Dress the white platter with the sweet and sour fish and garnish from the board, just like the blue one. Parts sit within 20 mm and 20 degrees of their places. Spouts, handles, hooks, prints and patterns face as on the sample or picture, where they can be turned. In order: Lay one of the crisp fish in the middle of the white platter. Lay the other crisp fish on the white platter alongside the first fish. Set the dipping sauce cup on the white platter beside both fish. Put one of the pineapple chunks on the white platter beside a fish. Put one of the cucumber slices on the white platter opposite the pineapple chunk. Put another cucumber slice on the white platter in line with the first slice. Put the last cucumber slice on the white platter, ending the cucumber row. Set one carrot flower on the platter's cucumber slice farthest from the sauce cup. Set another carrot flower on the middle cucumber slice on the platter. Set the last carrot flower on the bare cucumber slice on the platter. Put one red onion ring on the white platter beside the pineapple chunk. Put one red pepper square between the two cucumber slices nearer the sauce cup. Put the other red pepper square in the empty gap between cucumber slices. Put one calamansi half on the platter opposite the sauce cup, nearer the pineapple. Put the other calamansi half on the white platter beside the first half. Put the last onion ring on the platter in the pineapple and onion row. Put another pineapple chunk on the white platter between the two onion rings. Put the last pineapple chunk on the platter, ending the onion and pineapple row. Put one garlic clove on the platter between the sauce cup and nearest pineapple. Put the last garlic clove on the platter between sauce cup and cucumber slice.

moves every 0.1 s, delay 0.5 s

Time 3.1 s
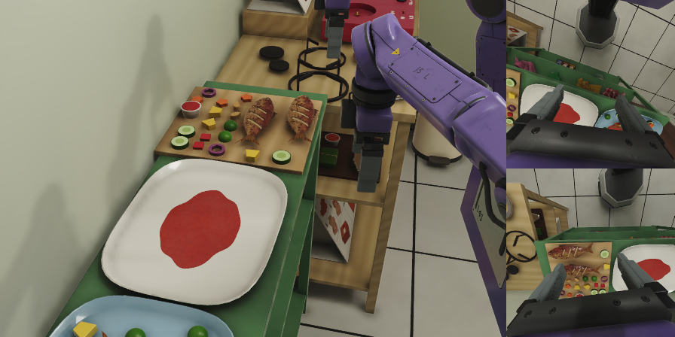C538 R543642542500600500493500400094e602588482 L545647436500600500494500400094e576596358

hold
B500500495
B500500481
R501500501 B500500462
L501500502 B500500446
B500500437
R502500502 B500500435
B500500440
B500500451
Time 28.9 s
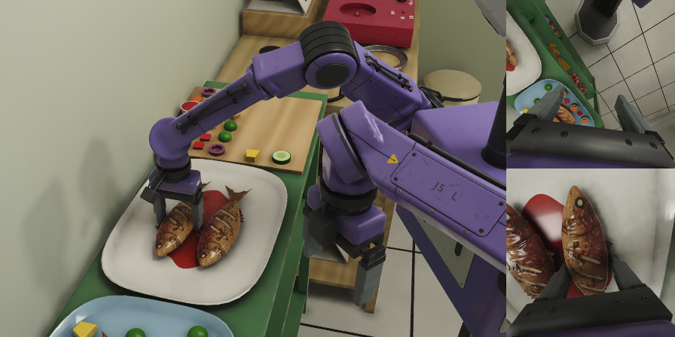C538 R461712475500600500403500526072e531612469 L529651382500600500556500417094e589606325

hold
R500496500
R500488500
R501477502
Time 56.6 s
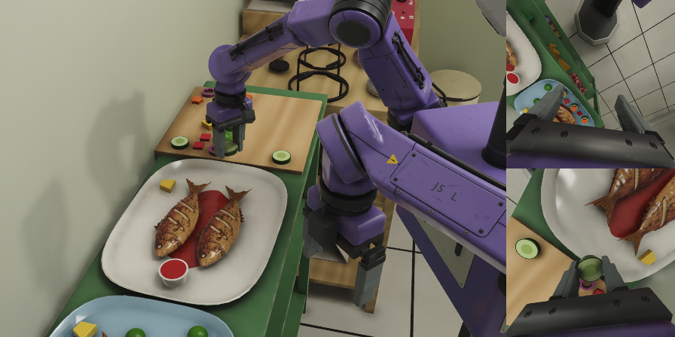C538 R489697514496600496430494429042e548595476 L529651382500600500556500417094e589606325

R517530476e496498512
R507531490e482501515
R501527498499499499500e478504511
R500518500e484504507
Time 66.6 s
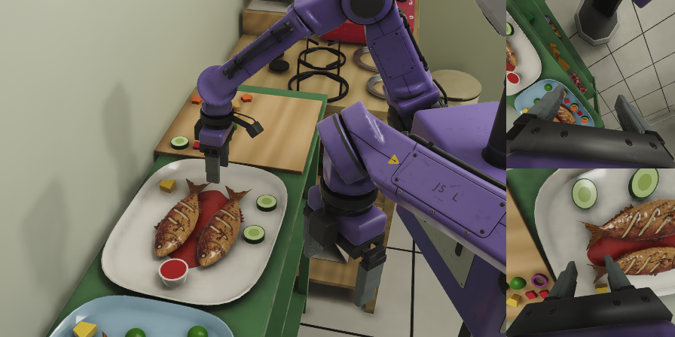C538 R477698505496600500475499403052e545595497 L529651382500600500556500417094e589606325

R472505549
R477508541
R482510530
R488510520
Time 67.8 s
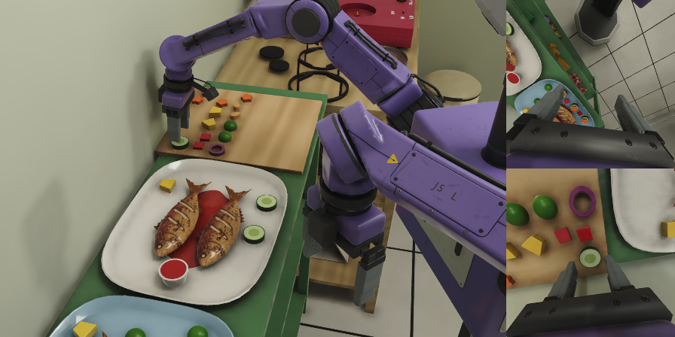C538 R453703546492600502476500403052e529614517 L529651382500600500556500417094e589606325

R501515500
R500517500
R500516500
R500512499
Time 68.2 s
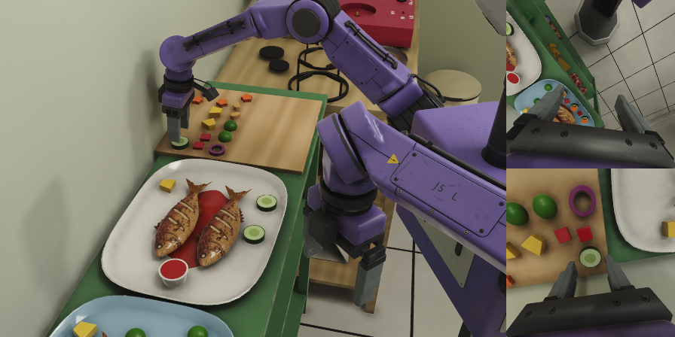C538 R453703546492600502476500403052e529614517 L529651382500600500556500417094e589606325

R500507499
hold
hold
hold
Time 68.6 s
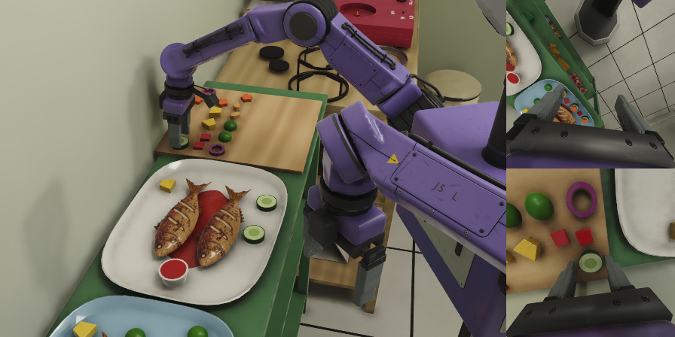C538 R453709546492600502476500403052e527616517 L529651382500600500556500417094e589606325

R500500500500499500497
hold
hold
R501500500500500500497
hold
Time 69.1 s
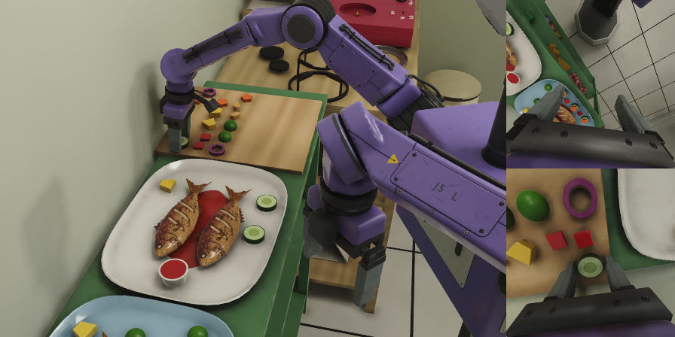C538 R453710546492600502476500403052e527617517 L529651382500600500556500417094e589606325

R500500500500501500497
R500499500
hold
hold
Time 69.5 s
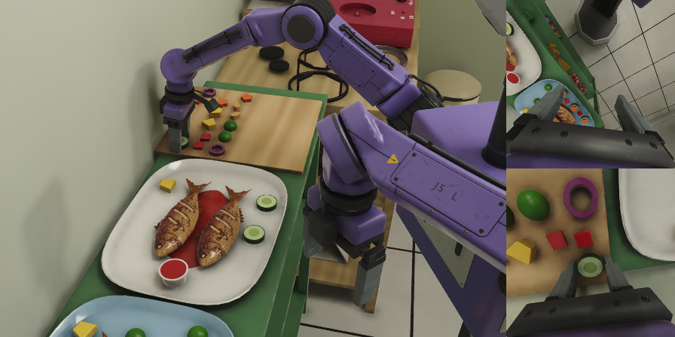C538 R453710546492600502477500403046e527617517 L529651382500600500556500417094e589606325

R500500500
R500496500
R500489500
R502480494
R507473483
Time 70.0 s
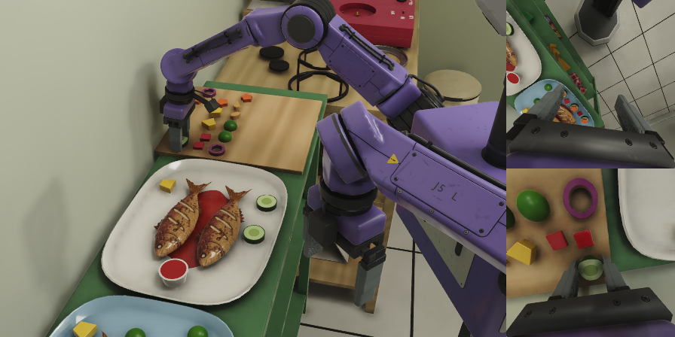C538 R453710546492600502476500403043e527617517 L529651382500600500556500417094e589606325

R512471468
R518475453
R521483443
R524491437
R524497436
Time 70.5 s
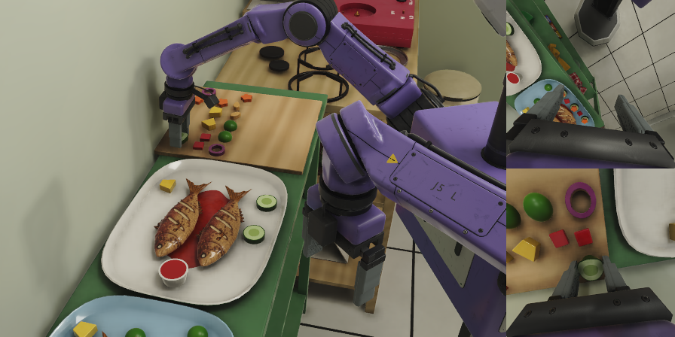C538 R453706545492600502476500403043e528615517 L529651382500600500556500417094e589606325

R524500435
R524500435
R524500435
R525500435500501500500
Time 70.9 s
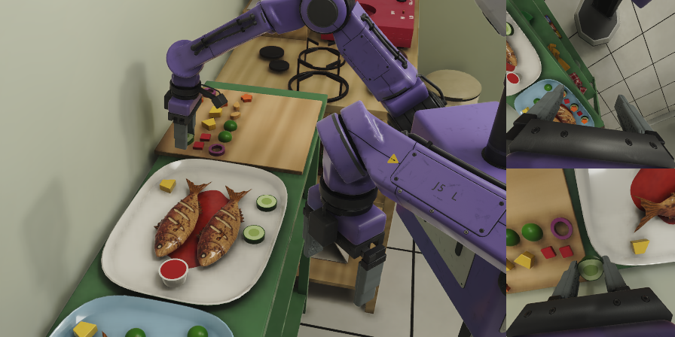C538 R460698529491600502476500403043e535605509 L529651382500600500556500417094e589606325

R525500435
R524501435
R524500435
R524501435
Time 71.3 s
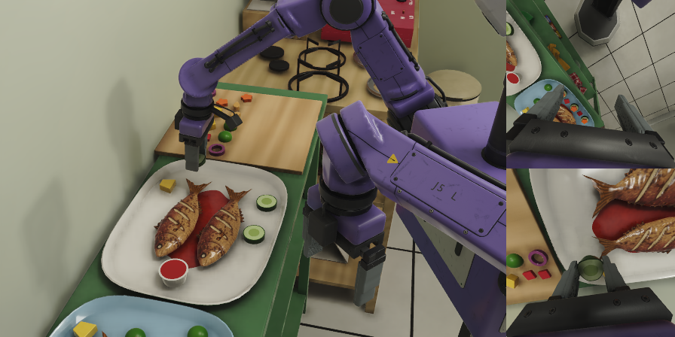C538 R469698504491600502476500403043e543596493 L529651382500600500556500417094e589606325

R524500435
R524501434e516499478
R524503434499501499500e510499489
R523507436e502500496
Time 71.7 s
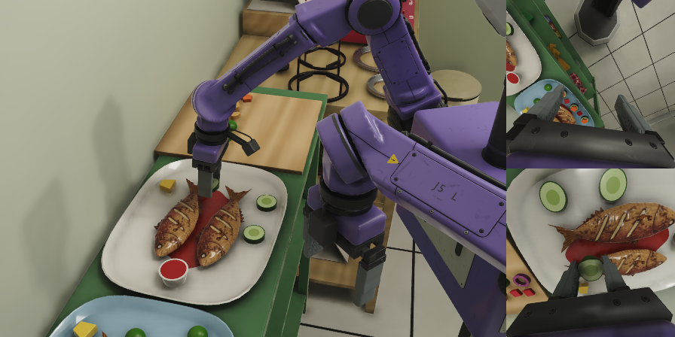C538 R478698481491600503475501403043e551593480 L529651382500600500556500417094e589606325

R521513440e494503498
R517521453e486506499
R510529471e481510498
R504531487e481511496
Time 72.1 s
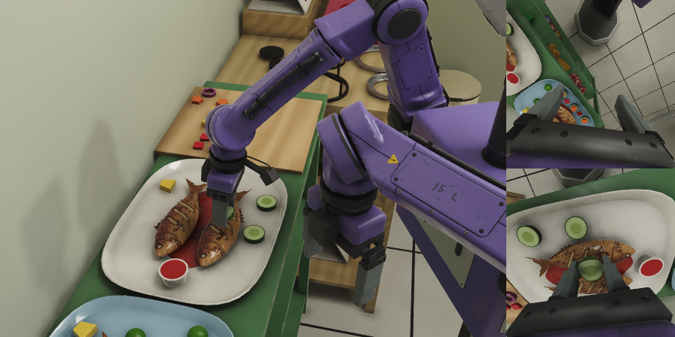C538 R487698459491600503475501403043e557592472 L529651382500600500556500417094e589605325

R501527496
R500518499
R500509500
hold
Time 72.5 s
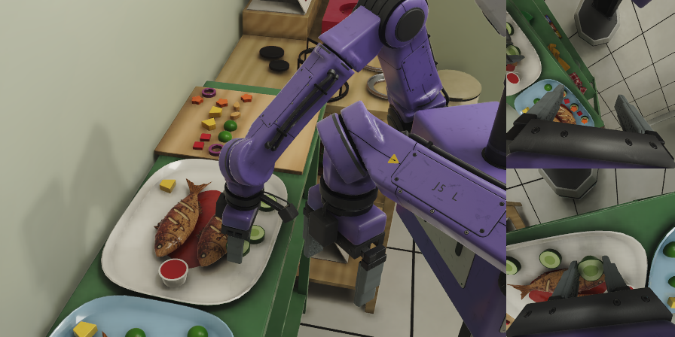C538 R494705442492600503474501403043e554594470 L529651382500600500556500417094e589606325

hold
hold
hold
R500500500500500500508
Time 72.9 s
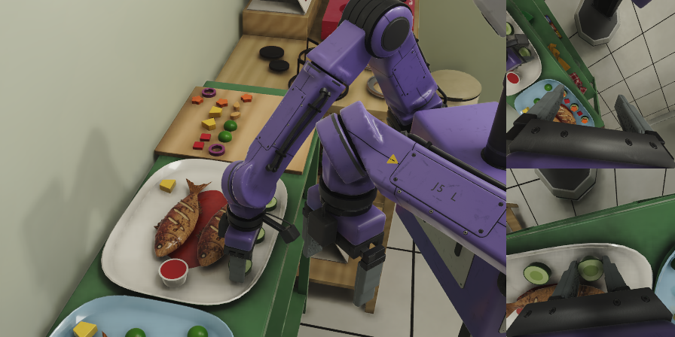C538 R494712441492600503474500403043e549597468 L529651382500600500556500417094e589606325

hold
hold
hold
R500496500
R500488500
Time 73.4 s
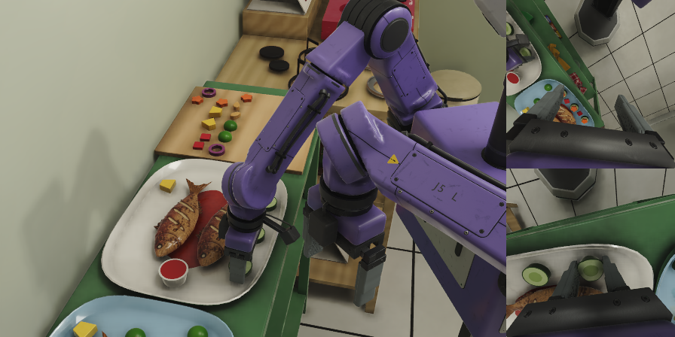C538 R494712441492600502474500403045e549597468 L529651382500600500556500417094e589606325

R500478506
R501470516
R501469531
R501474548499501500500
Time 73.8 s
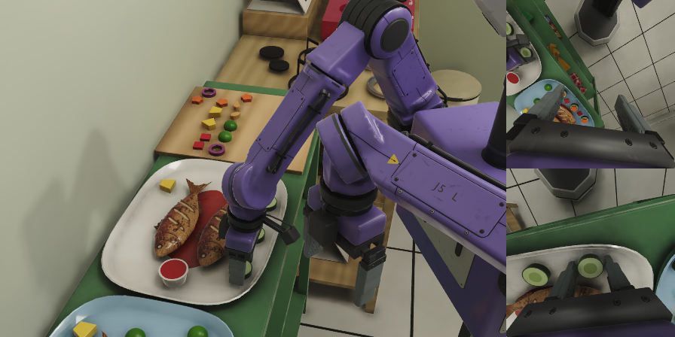C538 R494712441492600503474500403051e549597468 L529651382500600500556500417094e589606325

R501482561499502499500
R501490567
R502496569500502499500
R502499569500503499500
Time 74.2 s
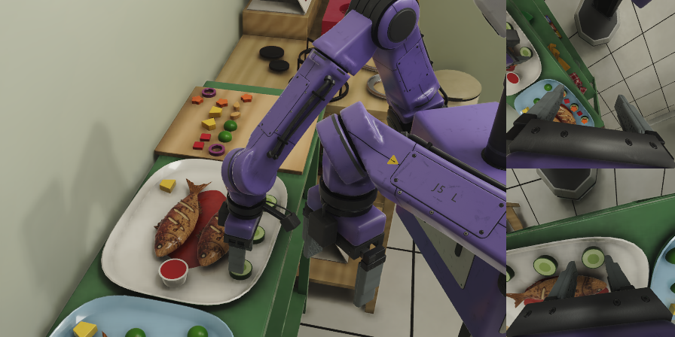C538 R494703445492600502474500403051e554593474 L529651382500600500556500417094e589606325

R502500569501503499500
R502501570501503498500e505498521
R502501570e503499510
R501501570500503499500e501500507
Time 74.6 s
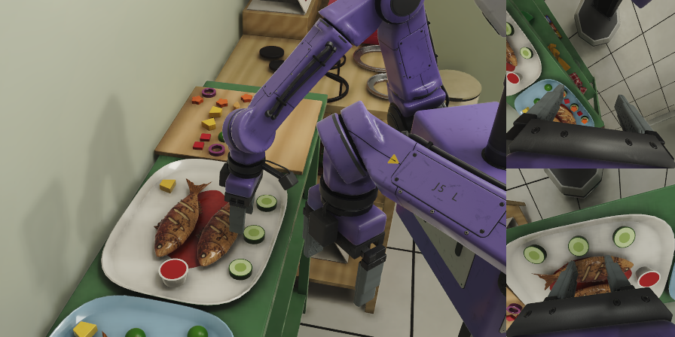C538 R494698464492600501472499404051e558590485 L529651382500600500556500417094e589606325

R501500570500503499500e499502513
R501499570500503499500e497503520
R501500571501503499500e496505524
R501500571501503499500e492506519
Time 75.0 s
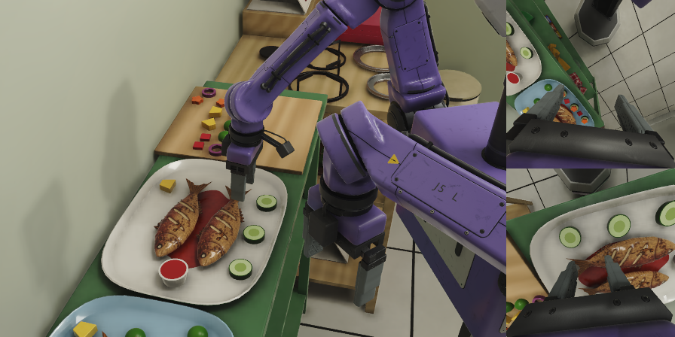C538 R494698491494600501469499405051e560588497 L529651382500600500556500417094e589606325

R502501571501503499500e486507511
R502500571501502499500e480509505
R501500571501502499500e476511505
R501499571501502499500e474514508
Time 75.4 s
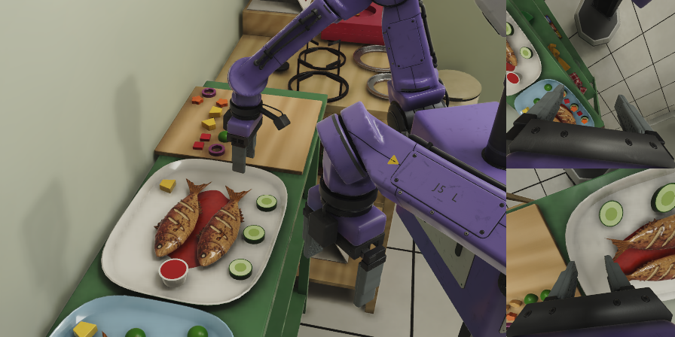C538 R494698515495600500466498406051e560589504 L529651382500600500556500417094e589606325

R501499571501503499500e477516518
R501499571501503499500
R501500571501503499500
R501500571501503499500
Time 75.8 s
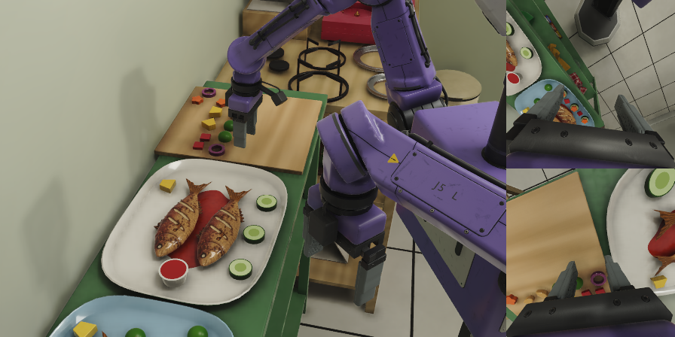C538 R494699540497600500463499407051e554592508 L529651382500600500556500417094e589606325

R501501571
R501502569501502499500
R501504564501502499500
R501506556
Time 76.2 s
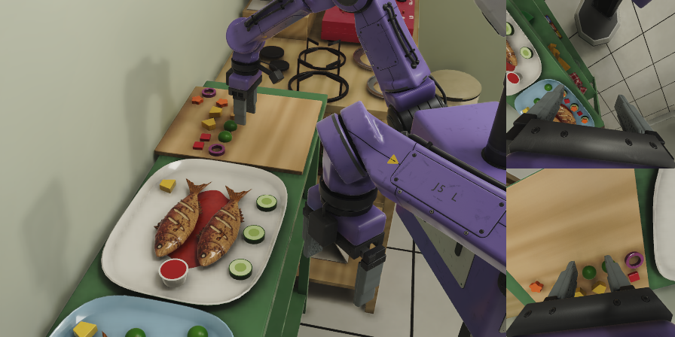C538 R494698561498600500461499408051e549596514 L529651382500600500556500417094e589606325

R500508544
R500509532
R500508519
R500504509
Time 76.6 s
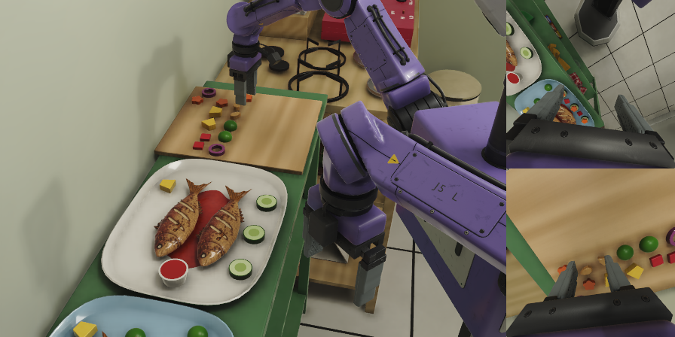C538 R494699588500600499458499409051e545608531 L529651382500600500556500417094e589606325

R499501503
hold
hold
hold
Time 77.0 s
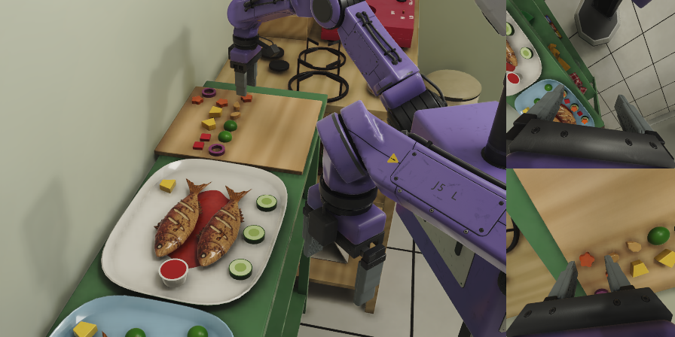C538 R495703600500600500457500410051e543617539 L529651382500600500556500417094e589606325

R500505500500500500488
R500510500
R500516500
R500518500
R500516500
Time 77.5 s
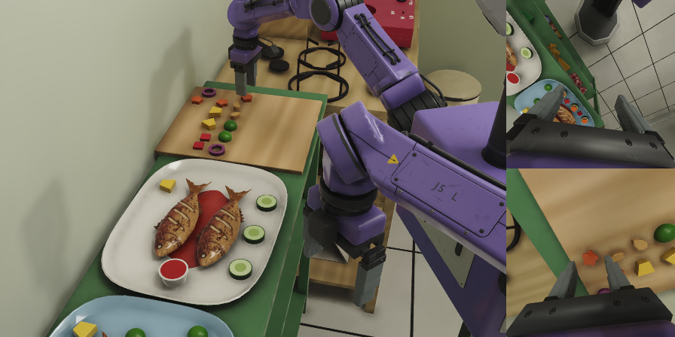C538 R494703601500600500457500409051e543618540 L529651382500600500556500417094e589606325

R500512500
hold
hold
hold
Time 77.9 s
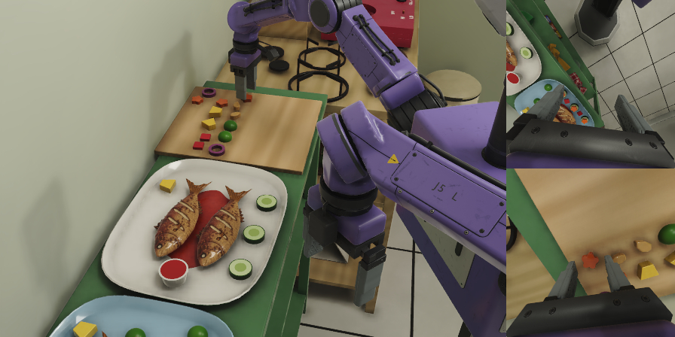C538 R494707601500600500457500409051e542620540 L529651382500600500556500417094e589606325

hold
hold
R500500500
hold
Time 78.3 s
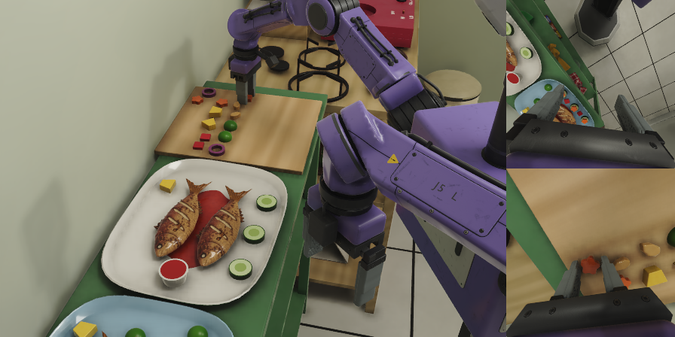C538 R494711601500600500457500410039e542621541 L529651382500600500556500417094e589606325

hold
R500500500500500500497
R500500500500500500496
hold
R500500500500500500497
hold
